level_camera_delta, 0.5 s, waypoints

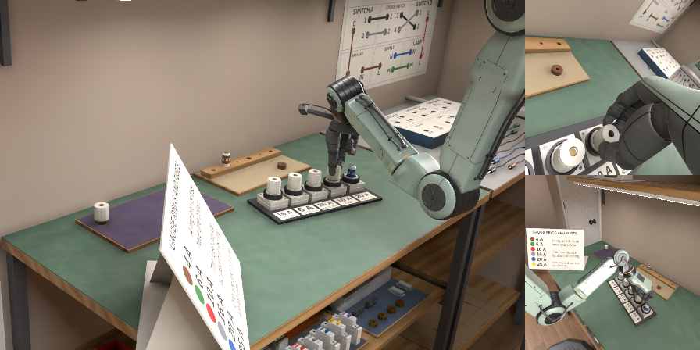R 241 638 1640, 0 100 0, 28 0 96, 25, tips 20 33 148, 31 77 150, 8 78 149, -13 52 67. Base. Camera 723, 3 38 92, 100 -8 0

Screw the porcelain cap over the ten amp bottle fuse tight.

R501499500500549500485t502518495i499491498m500492498r500500500 B500500500
